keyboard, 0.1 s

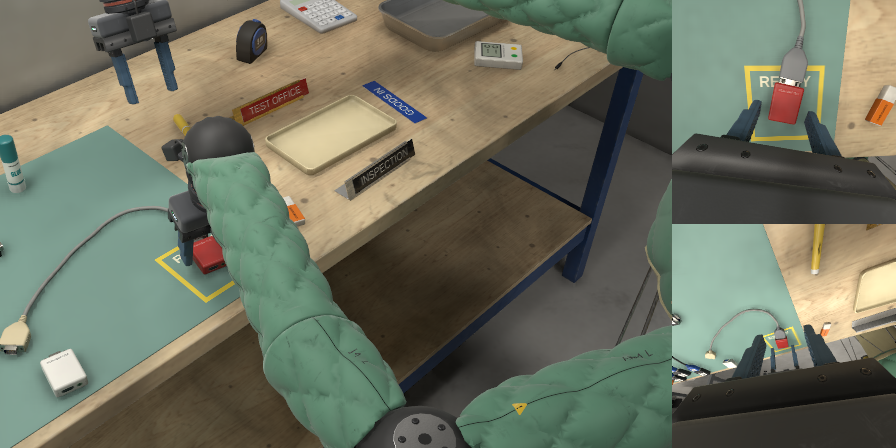R -257 711 1099, 23 92 -31, 80 0 59, 54. L -157 839 893, -14 97 22, 85 0 53, 62. Camera 874, 2 66 75, 100 -3 0

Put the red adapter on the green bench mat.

L> d3 r18 s9
